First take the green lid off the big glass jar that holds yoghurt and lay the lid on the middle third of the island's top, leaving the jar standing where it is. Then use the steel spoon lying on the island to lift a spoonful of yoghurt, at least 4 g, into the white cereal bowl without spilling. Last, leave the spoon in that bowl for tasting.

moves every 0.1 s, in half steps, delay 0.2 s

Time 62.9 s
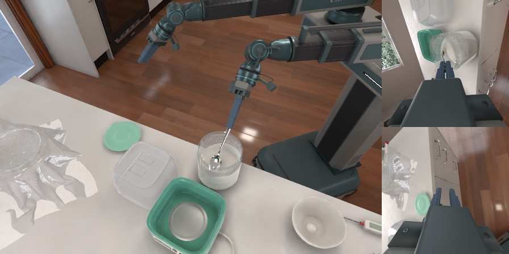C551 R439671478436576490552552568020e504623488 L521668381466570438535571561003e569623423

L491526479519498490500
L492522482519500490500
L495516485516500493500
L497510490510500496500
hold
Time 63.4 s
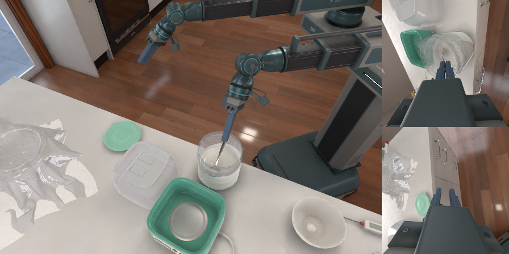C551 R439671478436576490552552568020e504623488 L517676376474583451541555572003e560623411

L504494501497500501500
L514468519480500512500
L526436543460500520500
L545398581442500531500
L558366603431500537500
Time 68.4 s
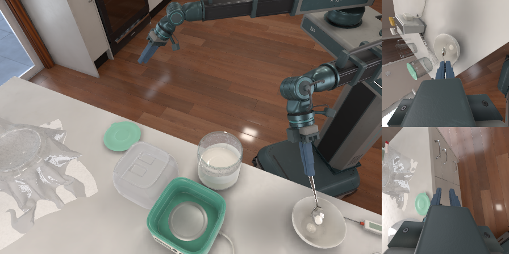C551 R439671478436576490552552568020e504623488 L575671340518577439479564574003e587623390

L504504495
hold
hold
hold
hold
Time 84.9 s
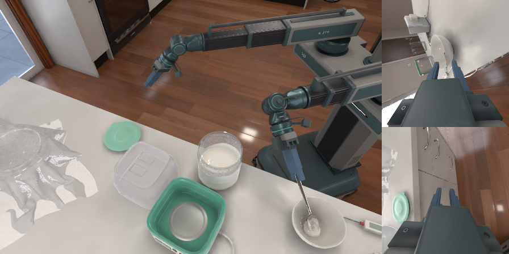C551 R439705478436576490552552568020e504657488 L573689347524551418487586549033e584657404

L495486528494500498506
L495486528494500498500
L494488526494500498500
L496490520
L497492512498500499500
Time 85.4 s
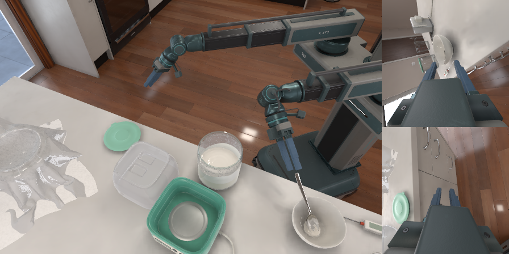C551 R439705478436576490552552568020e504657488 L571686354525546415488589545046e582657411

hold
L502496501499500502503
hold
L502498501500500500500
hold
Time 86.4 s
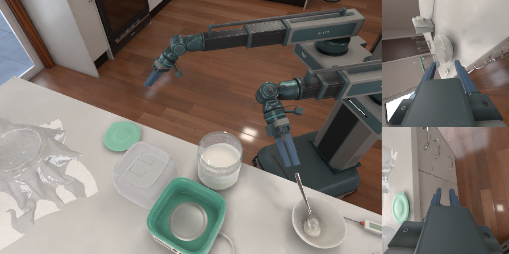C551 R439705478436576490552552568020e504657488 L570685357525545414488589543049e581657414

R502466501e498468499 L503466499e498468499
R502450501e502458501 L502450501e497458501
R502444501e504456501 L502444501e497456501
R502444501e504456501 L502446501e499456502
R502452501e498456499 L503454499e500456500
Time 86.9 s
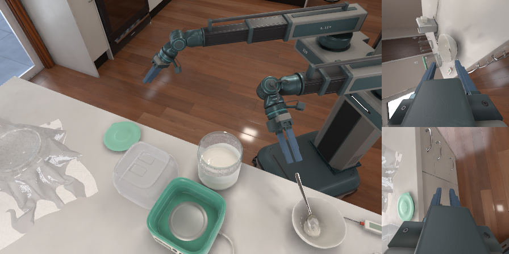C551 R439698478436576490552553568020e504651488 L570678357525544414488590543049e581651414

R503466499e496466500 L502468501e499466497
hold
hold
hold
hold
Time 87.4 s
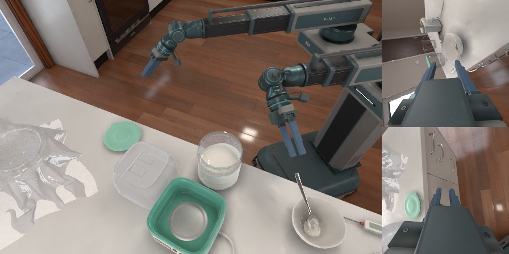C551 R439690478436576490552552568020e504641488 L570670357525545414488589543049e581641414

R502496501
hold
hold
hold
hold
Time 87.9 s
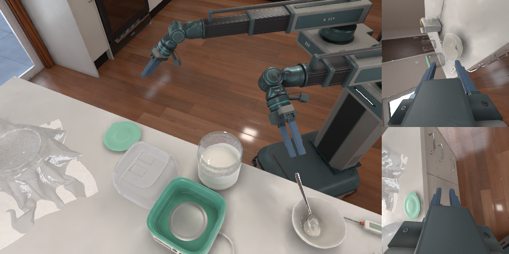C551 R439690478436576490552552568020e504642488 L570670357525545414488589543049e581642414

hold
hold
hold
hold
hold
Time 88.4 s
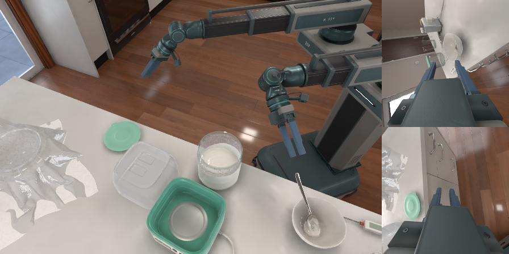C551 R439690478436576490552552568020e504642488 L570670357525545414488589543049e581642414

hold
hold
hold
hold
hold
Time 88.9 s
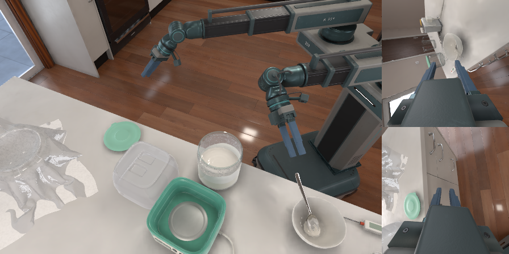C551 R439690478436576490552552568020e504642488 L570670357525545414488589543049e581642414

done
